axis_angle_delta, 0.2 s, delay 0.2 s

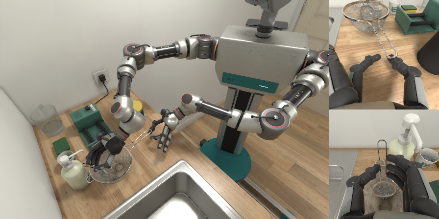R 793 -449 121, 79 -35 -50, -38 -92 5, 12, tips 0 -18 145, 23 14 146, 0 12 146, -23 11 146. L 528 -345 69, 67 -57 -47, -65 -76 0, 14, tips 0 17 145, 23 -102 129, 0 -15 147, -23 -103 129. Base. Camera 996 -1 769, -63 -36 -68, -45 89 -5

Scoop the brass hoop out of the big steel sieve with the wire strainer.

right position: -0.5 0.2 0.0; rotation: -0.06 0.94 -0.35 0.1; gripper: 0.0; thumb: 0.0 2.2 -1.0; index: 0.0 -1.1 -0.4; middle: 0.0 -1.3 -0.5; ring: 0.0 -1.3 -0.6
left position: 0.0 0.0 0.0; gripper: 1.4; thumb: 0.0 0.0 0.0; index: 0.0 0.0 0.0; middle: 0.0 0.0 0.0; ring: 0.0 0.0 0.0
base: 0.0 0.0 0.0
